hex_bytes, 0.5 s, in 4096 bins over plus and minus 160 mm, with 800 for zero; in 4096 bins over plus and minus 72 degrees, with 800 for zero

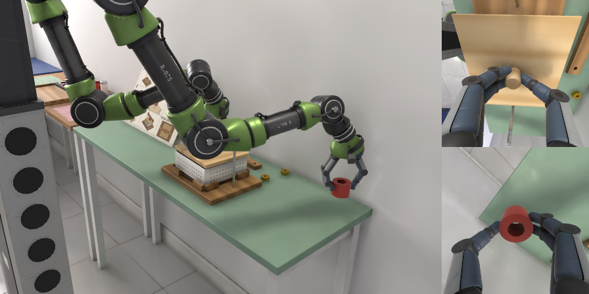R 352 543 1023, 0 100 0, -100 0 3, 43, tips 0 -30 145, 12 29 146, -12 29 146. L -20 497 1214, -8 100 -1, 82 7 56, 13, tips 0 15 143, 12 -15 145, -12 -16 146. Base. Camera 631, 0 39 92, 100 -1 0

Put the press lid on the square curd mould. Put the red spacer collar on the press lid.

7FD8037FE800800800C8A8008008008008008008008008008167E48397E67EC801FFB800800800800800800800800800800800800
